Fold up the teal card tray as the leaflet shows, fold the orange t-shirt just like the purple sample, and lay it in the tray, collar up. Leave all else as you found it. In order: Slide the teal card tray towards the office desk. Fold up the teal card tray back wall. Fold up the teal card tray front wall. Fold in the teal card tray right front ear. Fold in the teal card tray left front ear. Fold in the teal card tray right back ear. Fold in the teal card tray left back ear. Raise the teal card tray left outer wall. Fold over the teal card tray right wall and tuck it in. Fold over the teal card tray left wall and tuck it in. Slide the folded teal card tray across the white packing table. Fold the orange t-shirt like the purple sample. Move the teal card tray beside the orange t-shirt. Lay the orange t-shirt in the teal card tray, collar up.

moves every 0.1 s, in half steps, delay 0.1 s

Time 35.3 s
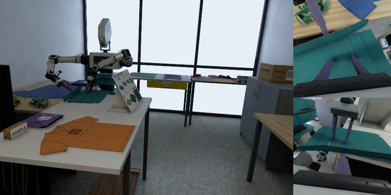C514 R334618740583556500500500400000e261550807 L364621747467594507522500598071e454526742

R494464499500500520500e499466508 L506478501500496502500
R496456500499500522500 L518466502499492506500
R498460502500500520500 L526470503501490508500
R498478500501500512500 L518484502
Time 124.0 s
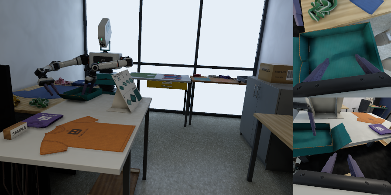C514 R313614685567561457446500416046e271565790 L367619721467594509526500597110e460544739

R528544433497506496500 L500516500
R532530454496504498500 L500512500
R527514475 L500512500
R524506485 L500516500
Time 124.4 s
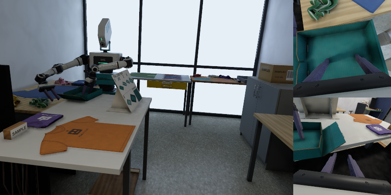C514 R319621672568557453443500418046e283571778 L367621721467594509526500597109e460546739

R524504489 L500522500
R515504492 Le496504500
hold
R498502498
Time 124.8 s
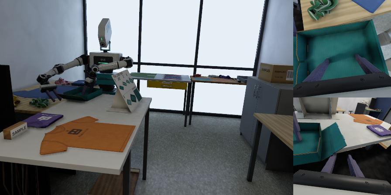C514 R323622671568557453443500418046e285572776 L367621721466594509526500597109e459546739

hold
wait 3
R498504496
hold
hold
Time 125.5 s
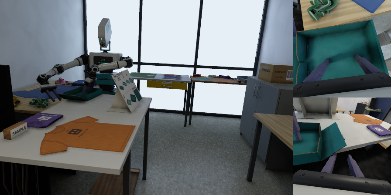C514 R322622671567557453443500418046e286572776 L367621721467594509526500597109e459545739

hold
R500492500505498507500
R502482502510494513500
R506478499510490517500
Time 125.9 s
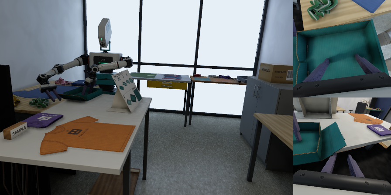C514 R323621671567559454444500417046e286570775 L367621721467594509526500597109e459545739

R507482495510490519500
R509480495508490519500
R508478497506490519500
R510476497506490517500
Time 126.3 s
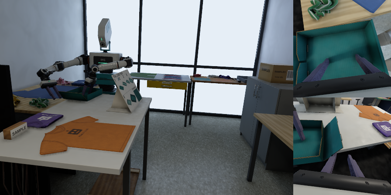C514 R323617671560571463450498413046e289563770 L367621721467594509525500597109e459545739

R512476499504490517500
R514476504502492516500
R515476508502492514500 L500522504
R515478508503492512500
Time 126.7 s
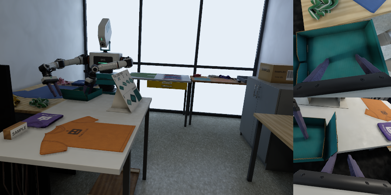C514 R325611672552580470457494410046e292556767 L367621720467594508525500597109e459545739

R517478510505492513500
R517480512504492515500e502466498
R517478512502492514500e498468500
R514482514502494514500
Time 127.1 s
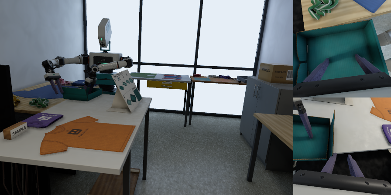C514 R327607674544586474464491407045e292550766 L367621720467594508525500597109e459545739

R516482516503494512500
R516482518502494514500
R510484517502494514500
R510486517502496514500
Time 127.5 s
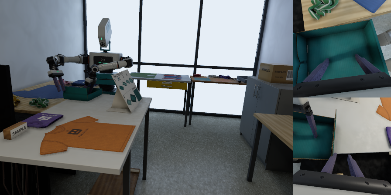C514 R330602678535591477469488406045e292545767 L367621720467594508525500597109e459545739

R510486517502496514500
R512488520504498515500
R512486520505498513500
R508492513503498508500
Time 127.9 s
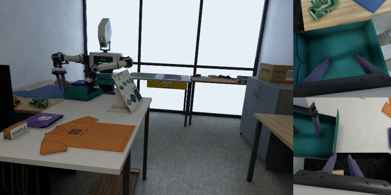C514 R332599682525595479473486405045e292541767 L367621720467594509525500597109e459545739

hold
hold
hold
R504504502
R503506506502498498500
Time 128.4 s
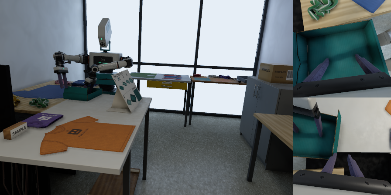C514 R333598683521596479475485405045e292539767 L367621721467594509526500597109e459545739

R505510509
R505512511
R505516513
R506520515
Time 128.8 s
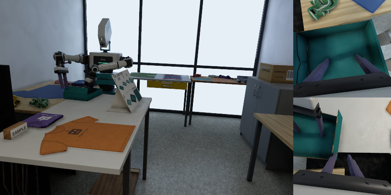C514 R333599685521596479475485404044e291539768 L367621721466594509526500597109e459545739

R505524513
R505526511
R503528506
R503530504
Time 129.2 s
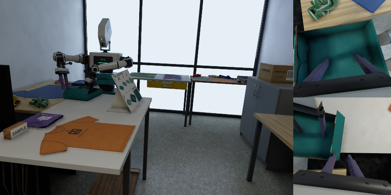C514 R334601688521596480475485404045e289540769 L367621721466594509526500597109e459545739

R502530500500500498500
R502528498
R502520498
hold
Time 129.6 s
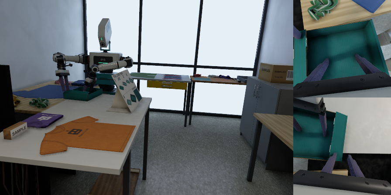C514 R334605689522596481475486404046e288542770 L367621721466594509526500597109e459545739

hold
R500514496
R500520496
R500522496
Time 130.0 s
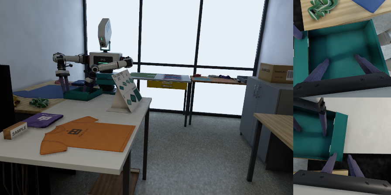C514 R334606689522596481476486404046e288543770 L367621721466594509526500597109e459545739

R501520494
R501520492
R499520492
R501520492
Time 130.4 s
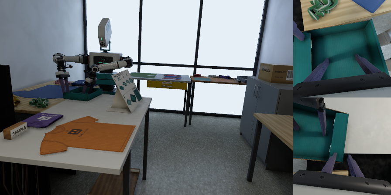C514 R334608689522596480475486404046e288544769 L367621721466594509526500597109e459545739

R499522492
hold
hold
hold
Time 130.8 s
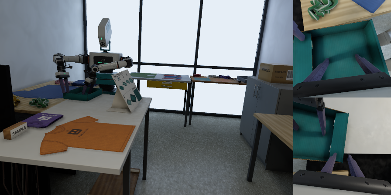C514 R334609688522596481476486404047e289544769 L367621721466594509526500597109e459545739

R502522498498500500485
R503524504
R504528502
R501528494
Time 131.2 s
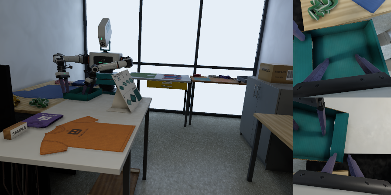C514 R335609689522596481476486404038e288544770 L367621721466594509526500597109e459545739

R499526490
R499524490
R499522492
hold
